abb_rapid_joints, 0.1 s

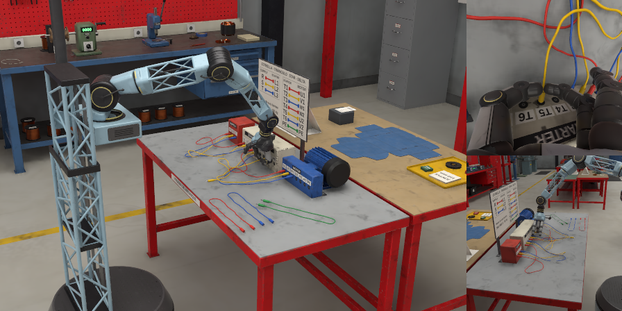R joints 27 72 32 79 -17 34 -96, 841 -9 47, 8 35 -94, -9 94 34, 0, tips 0 -14 157, 30 94 176, 0 9 161, -30 95 176. Torso joints 671. Camera -655 -2411 1222, 45 81 -38, 87 -49 0
MoveAbsJ [27.4,72.4,31.9,79.3,-17.2,34.1,-96.1], vmax, fine, tool0;
g_MoveTo 0.0;
Set_thumb [0.0,-14.4,157.5];
Set_index [30.3,94.3,176.4];
Set_middle [0.0,8.8,160.5];
Set_ring [-30.3,94.6,176.4];
Set_torso [671.4];

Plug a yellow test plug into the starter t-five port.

MoveAbsJ [27.1,73.0,32.0,77.9,-17.3,35.0,-96.4], vmax, fine, tool0;
g_MoveTo 0.5;
Set_thumb [0.0,-6.3,153.4];
Set_index [30.3,94.2,176.5];
Set_middle [0.0,-4.9,152.1];
Set_ring [-30.3,93.6,176.4];
